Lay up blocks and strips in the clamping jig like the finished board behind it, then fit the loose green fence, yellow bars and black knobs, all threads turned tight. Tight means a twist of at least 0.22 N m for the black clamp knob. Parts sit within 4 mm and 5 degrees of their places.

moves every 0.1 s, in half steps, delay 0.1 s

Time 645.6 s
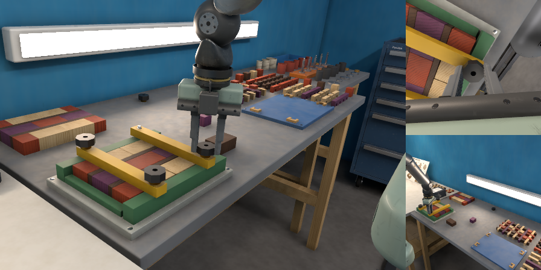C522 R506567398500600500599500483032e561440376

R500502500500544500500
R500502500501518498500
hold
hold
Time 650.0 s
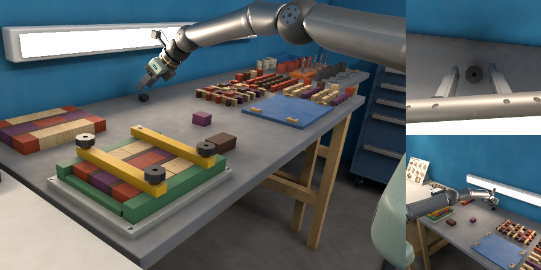C522 R455573527439574528541500591047e554508450

R500502500
hold
hold
R500508500
R500520500
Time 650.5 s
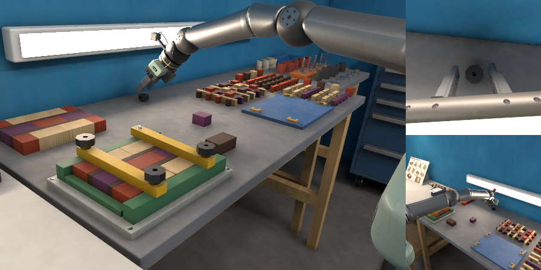C522 R455574527439574528542500591047e554509450

R498532499
R498536499
R500526500
R500514500
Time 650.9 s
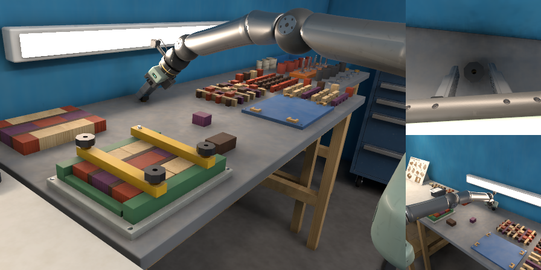C522 R455580527439574528542500591047e554514450

R500506500
R500504500501500498500
R500500500
hold
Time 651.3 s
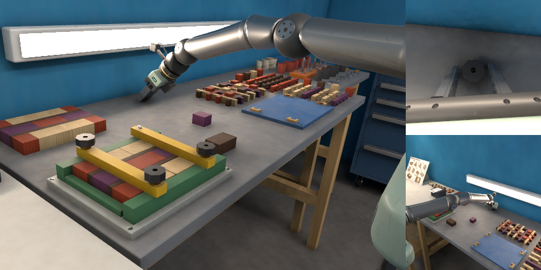C522 R455582527439574528542500591047e553516449

R500500500500500500460
R500500500500500500460
R500500500500500500460
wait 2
R500500500500500500460
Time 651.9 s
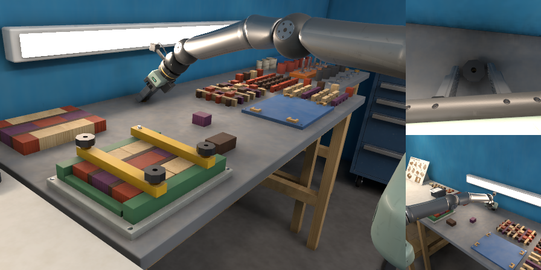C522 R455582527439574528542499591033e553516449

R500500500500500500490
R500500500500500500490
R500496500500500500490
R501482498500498500500
R501462489500492500500
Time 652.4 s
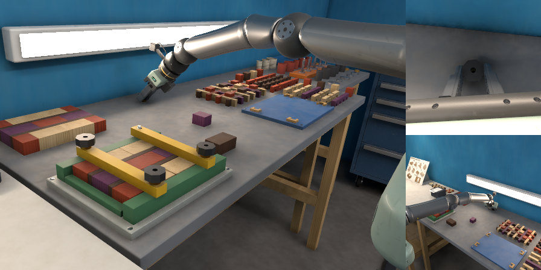C522 R455582527439575528541499591032e553516449

R502434459500474500500
R504414424498454499500
R508422393498434499500
R510448367498418499500
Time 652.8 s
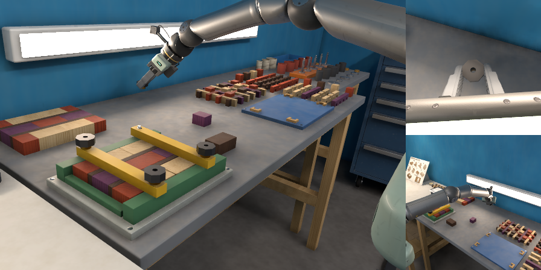C522 R456566515435575512517499599032e559500452

R512474357499412502500
R518490355499410502500
R520500356498408499500
R521502359498410499500
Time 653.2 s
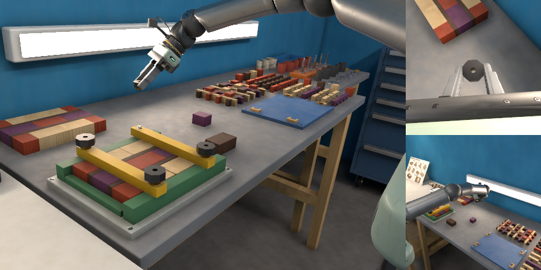C522 R459561484441575469453499588032e567493455

R522502359498410499500
R528502362498410499500
R527502364499410497500
R527502368501410498500
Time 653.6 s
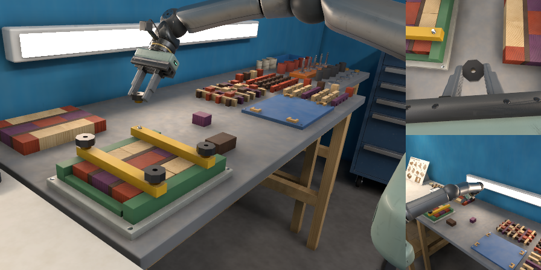C522 R464561454473575439408499539032e560496452

R526502375498414499500
R525502390498424499500
R518508422501446498500
R510512456501468498500
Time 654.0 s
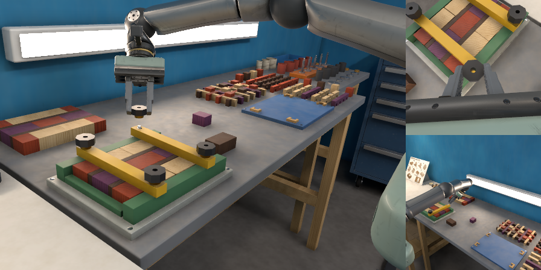C522 R469562428513575435402499480032e547499441

R504508482498484499500
R503504495
hold
hold
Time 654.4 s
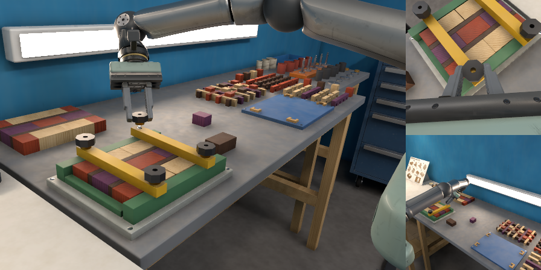C522 R470563425520574436405500470032e543501437

R497502501
R497506501502502501500
R498508499
R500508500
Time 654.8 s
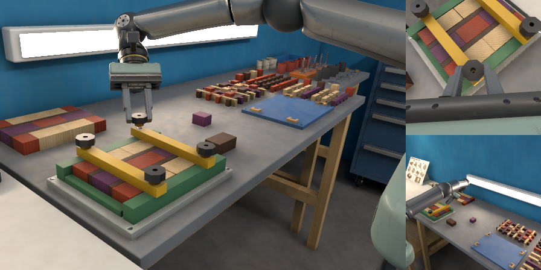C522 R470564425519575436404500471032e543501437

R500508500
R500506500500502500500
R500504500500514500500
R498504499500530500500
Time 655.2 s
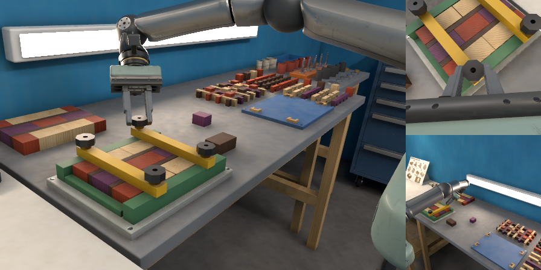C522 R470565425518575436404500472032e544501438

R498504499500552500500
R496504500500572500500
R496504500500584500500
R496504500500588500500
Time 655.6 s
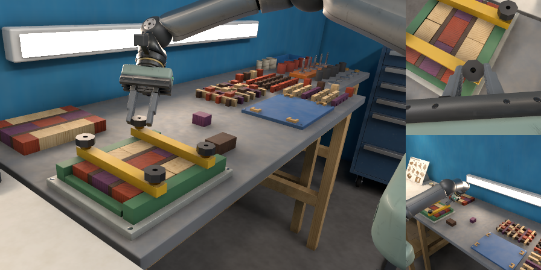C522 R470565425488575435401499517032e556490446

R496502500500588500500
R497502501500584500500
R497502501500570500500
R497502501500552500500
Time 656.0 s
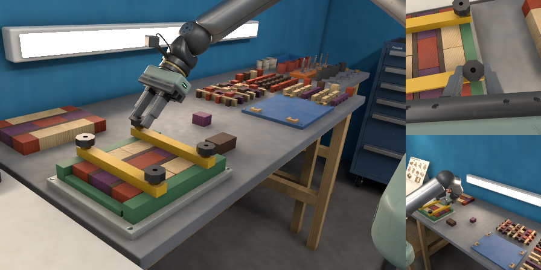C522 R469565425451575455432499574032e572473449

R498502499500528500500
R498502499500508500500
hold
hold
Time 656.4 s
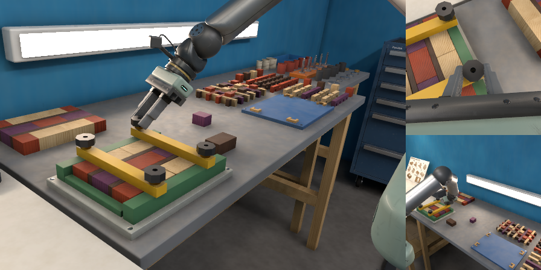C522 R469565425443575465447499585032e574467446

R500502500500500500512
hold
hold
R498500499
R498500499500486500500
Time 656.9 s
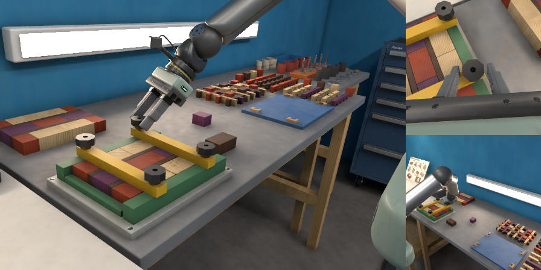C522 R469566425443575465447499585044e574467446

R500502500501466498500
R500502500507444495500
R501500498515422487500
R502502501526410484500
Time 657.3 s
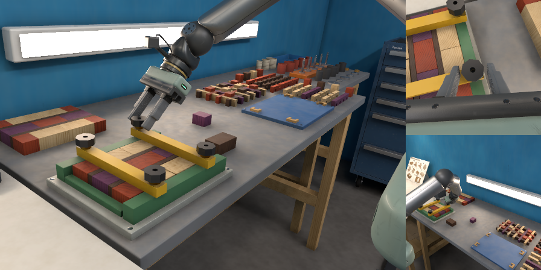C522 R469566425455576454428499569044e571472447

R502504501539408484500
R503504499547408490500
R503502499550408498500
R504502502550408507500
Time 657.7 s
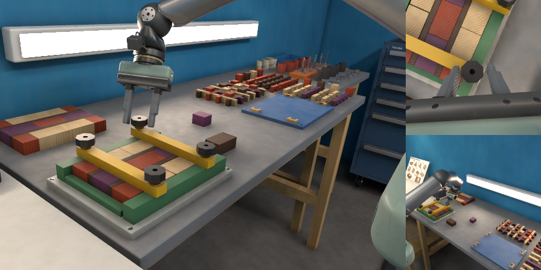C522 R469566425496592460400498506044e554477437

R502500501545406513500
R500500500534406517500
R499502502522408515500
R500502500513408511500
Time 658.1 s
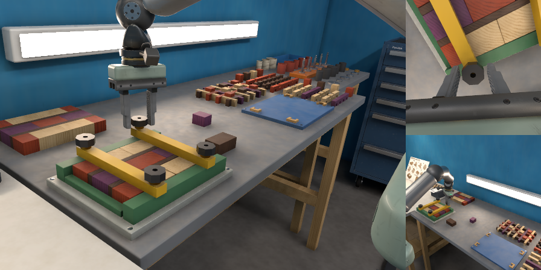C522 R470567425504600494421499438044e550471428

R500500500504408506500
R502500501499430502500
R500500500500468500500
R499500497500492500460
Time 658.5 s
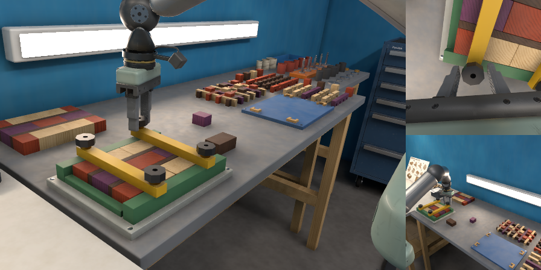C522 R470567426500600500475500403044e552471431

R500500500500500500460
R502500501500500500460
hold
R501500498500528500500
